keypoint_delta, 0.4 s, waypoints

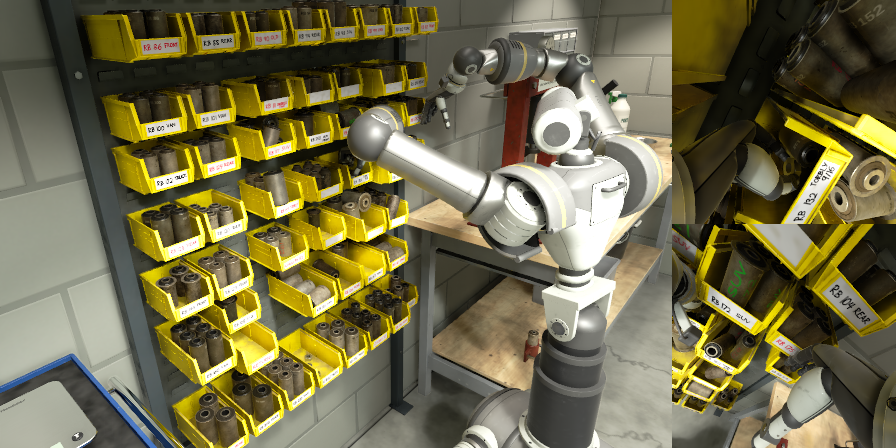R 277 286 1407, 0 100 0, -56 0 83, 81, tips 13 -10 103, 18 89 104, 3 90 105, -11 90 102, -24 88 86. L 17 418 1368, -36 93 -2, 57 20 -80, 10, tips 12 -24 104, 13 -54 105, 6 -38 52, -8 -35 47, -18 -35 43. Camera 1619, -2 39 92, 100 5 0

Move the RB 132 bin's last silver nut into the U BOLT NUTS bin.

R500500500 L498498500503502512513506496t501489497i501512496m500500500r500500500l501501501
